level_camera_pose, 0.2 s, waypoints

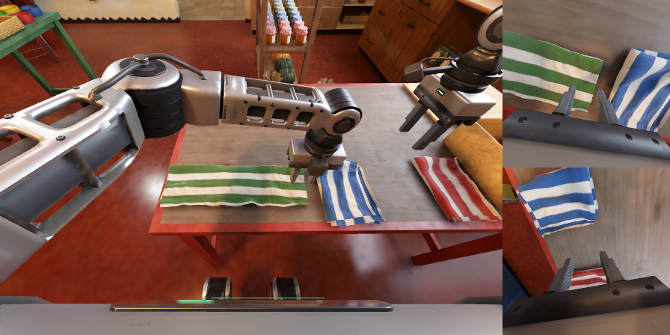R 370 302 306, 0 100 -4, -1 4 100, 49. L 134 411 261, -6 100 0, 100 6 -2, 38. Base. Head 0 54. Camera 1254, 0 81 58, 100 0 0
R593575327500600496499504600049 L533603315494600500600506498038 B500500500 E500500

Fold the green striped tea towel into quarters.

L535606316494600500600506500038 E500499
